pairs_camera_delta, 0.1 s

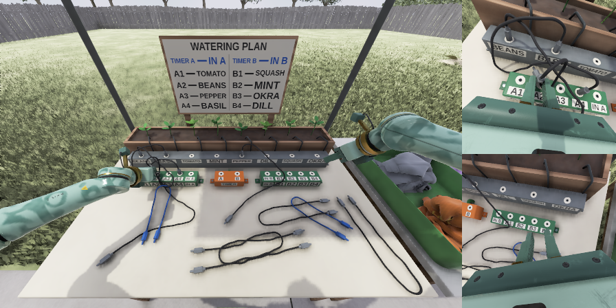R 357 14 549, -19 32 93, 91 -29 29, 22. L -337 68 648, -2 -4 100, 100 0 2, 15. Base. Head 0 43. Camera 573, 0 -73 -68

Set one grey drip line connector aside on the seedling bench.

R: position x=-62 y=+12 z=-1 rotation rx=+0.0 ry=-3.6 rz=-2.9 | L: position x=-13 y=-4 z=-4 grip=-15 | base forward=+0 left=+0 turn_left=+0.0
